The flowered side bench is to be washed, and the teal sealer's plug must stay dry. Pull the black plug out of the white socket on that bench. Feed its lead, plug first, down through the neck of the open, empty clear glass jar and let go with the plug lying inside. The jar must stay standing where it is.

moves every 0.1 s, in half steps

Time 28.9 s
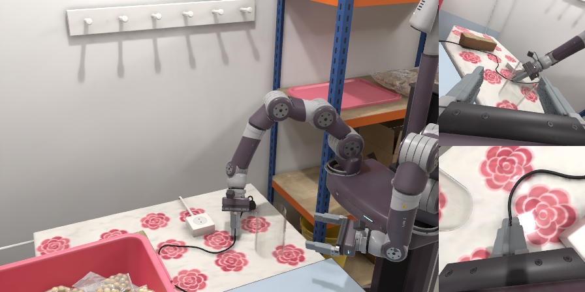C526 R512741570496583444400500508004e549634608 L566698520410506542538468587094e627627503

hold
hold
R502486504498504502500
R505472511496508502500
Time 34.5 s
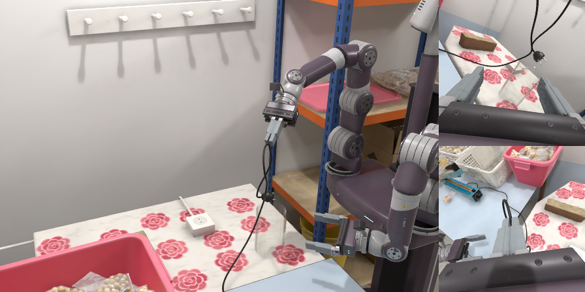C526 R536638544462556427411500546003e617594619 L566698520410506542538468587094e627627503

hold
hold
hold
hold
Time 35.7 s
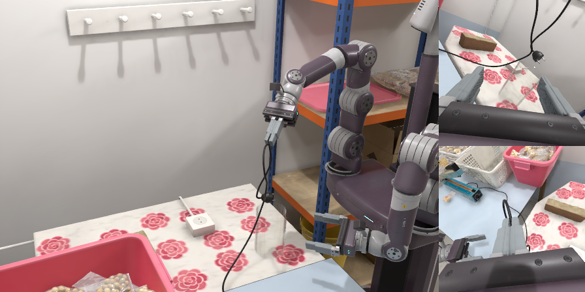C526 R536638544462556427411500546003e617594619 L566698520410506542538468587094e627627503

hold
hold
hold
R504498500
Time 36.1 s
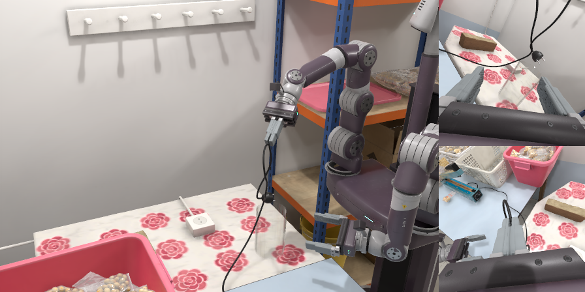C526 R536638544462556427411500546003e617594619 L566698520410506542538468587094e627627503

hold
R506498501
R508498501
R510502499
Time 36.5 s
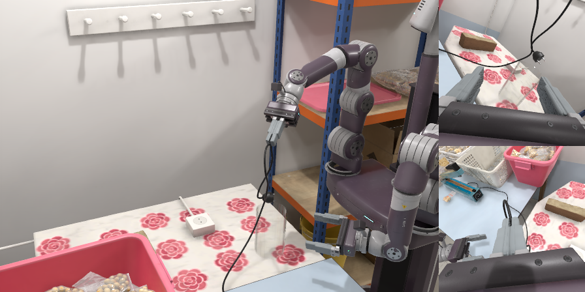C526 R537638544462556427411500546003e618594620 L566698520410506542538468587094e627627503

R508508499
R508520501
R508532501
R508544501
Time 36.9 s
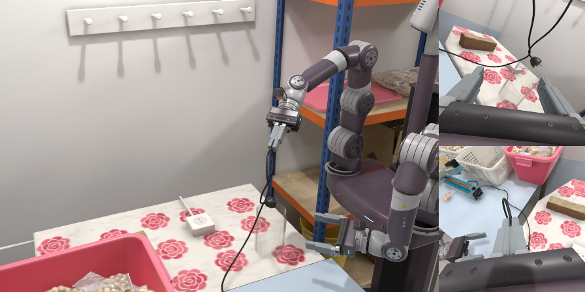C526 R538644543462556426411500546003e618594620 L566698520410506542538468587094e627627503

R508556501
R506564501e483498488
R504568502e475498484
R502568502e471500483
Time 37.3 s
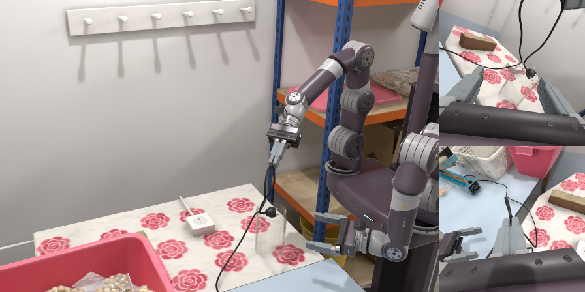C526 R539658543462556426411500546003e614594618 L566698520410506542538468587094e626627503

R502568502e470506481
R504570502500498500500e466508479
R504568502e462510478
R502566502500500500500
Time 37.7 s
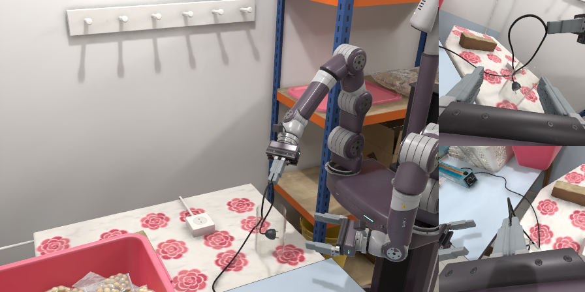C526 R539673543462556426411500545003e607595613 L566698520410506542538468587094e627627503

R502566502
R500564498
R500560496
R499548494
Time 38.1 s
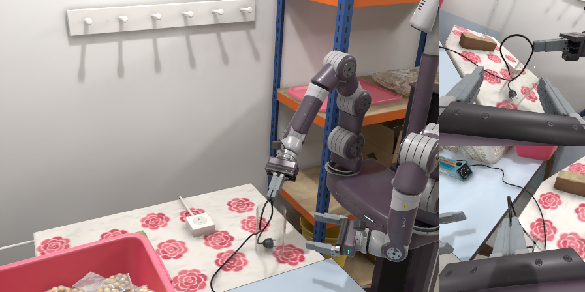C526 R539687543462556426411500546003e598600608 L566698520410506542538468587094e627627503

R497536492
R499524494
R500514498
R500504500
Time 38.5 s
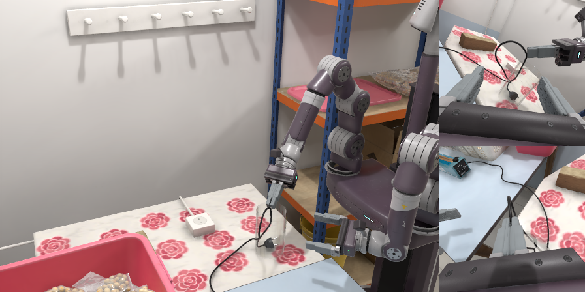C526 R538692541462556426411500546003e593603605 L566698520410506542538468587094e627627503

hold
hold
R502498502500500500531
hold
hold
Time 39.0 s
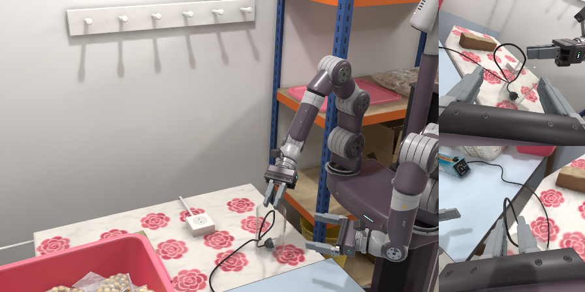C526 R538692541462556426411500546034e593603605 L566698520410506542538468587094e627627503

hold
R500496500500500500511
R500482500
R502462504500500500520
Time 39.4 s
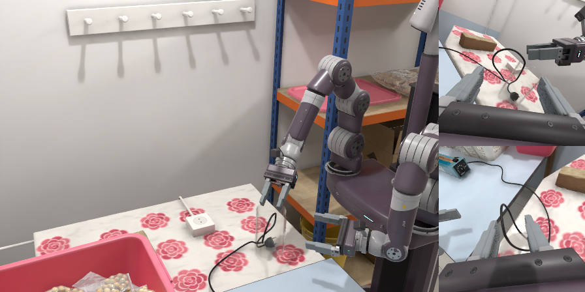C526 R538690541462556426411500546045e594602605 L566698520410506542538468587094e627627503

R502436516
R503418532500500500513
R503416555
R503424573500500500511
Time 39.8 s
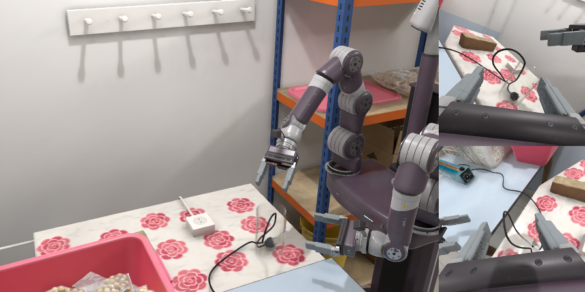C526 R538675548462556426411500546078e606596613 L566698520410506542538468587094e626627503

R505432577
R505438571500500500505
R505454555
R503470536
